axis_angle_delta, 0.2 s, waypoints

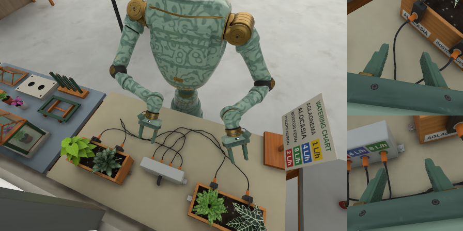R 498 -44 116, 72 -1 -70, 0 -100 1, 66. L 441 418 143, 61 48 -63, 59 -81 -4, 55. Base. Camera 766 260 902, -49 -24 -84, -38 92 -4

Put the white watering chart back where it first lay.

right position: -1.2 -2.3 1.2; rotation: -0.22 0.00 -0.97 1.5
left position: -2.7 2.1 0.2; rotation: 0.21 -0.16 0.97 9.6
base: 0.0 0.0 0.0
